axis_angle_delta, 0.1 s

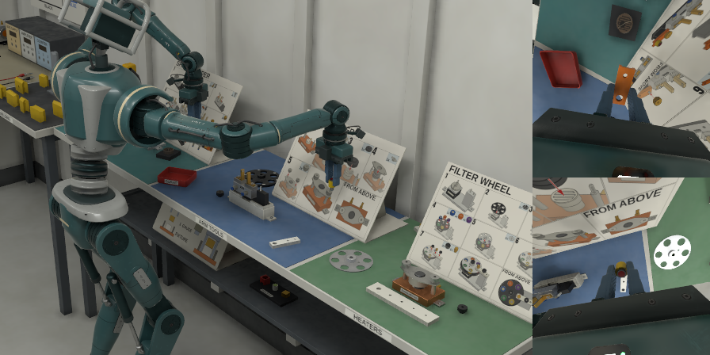R 439 -598 173, 0 0 -100, 1 -100 0, 20. L 417 89 157, 1 -1 -100, 94 35 0, 24. Base. Camera -1092 -2207 1193, 57 71 -42, 78 -62 1

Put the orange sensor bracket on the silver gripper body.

right position: -0.1 -0.1 0.0; rotation: 0.77 -0.61 -0.19 0.1; gripper: 0.0
left position: -0.1 -0.1 0.0; rotation: 0.81 -0.58 0.00 0.1; gripper: 0.0
base: -1.1 -2.1 -1.8
